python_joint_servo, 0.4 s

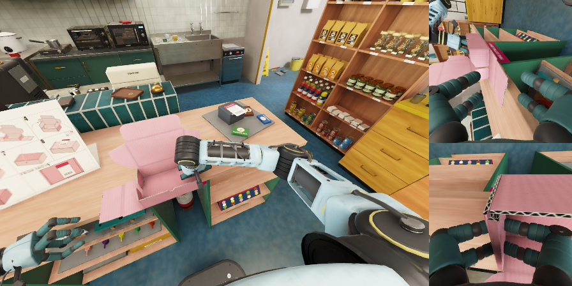R joints 59 25 -71 108 42 -102 -21, 471 -68 891, 34 -11 -93, -2 99 -13, 3, tips 19 -10 107, 19 9 106, -19 9 105, -19 -10 107. L joints -25 47 23 100 119 -82 -88, 374 314 892, 26 -89 -37, -11 36 -93, 54, tips 19 36 119, 19 -35 119, -19 -35 119, -19 35 119. Torso joints 684. Base. Head -20 45. Camera 127 -25 1387, 67 -24 -71, -34 -94 0
right.servo_j([1.023, 0.443, -1.244, 1.891, 0.741, -1.787, -0.374])
right.gripper.move(0.003)
right.move_thumb(0.019, -0.010, 0.107)
right.move_index(0.019, 0.009, 0.106)
right.move_middle(-0.019, 0.009, 0.105)
right.move_ring(-0.019, -0.010, 0.107)
left.servo_j([-0.436, 0.821, 0.403, 1.740, 2.074, -1.426, -1.532])
left.gripper.move(0.054)
left.move_thumb(0.019, 0.036, 0.119)
left.move_index(0.019, -0.035, 0.119)
left.move_middle(-0.019, -0.035, 0.119)
left.move_ring(-0.019, 0.035, 0.119)
torso.move(0.684)
base.move(0.000, 0.000, 0.000)
head.move(-0.343, 0.786)

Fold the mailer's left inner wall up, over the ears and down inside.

right.servo_j([1.015, 0.445, -1.258, 1.884, 0.727, -1.774, -0.375])
right.gripper.move(0.000)
right.move_thumb(0.019, -0.001, 0.101)
right.move_index(0.019, -0.004, 0.097)
right.move_middle(-0.019, -0.004, 0.096)
right.move_ring(-0.019, 0.004, 0.096)
left.servo_j([-0.394, 0.784, 0.320, 1.655, 2.032, -1.417, -1.619])
left.gripper.move(0.057)
left.move_index(0.019, -0.037, 0.119)
left.move_middle(-0.019, -0.036, 0.119)
left.move_ring(-0.019, 0.036, 0.119)
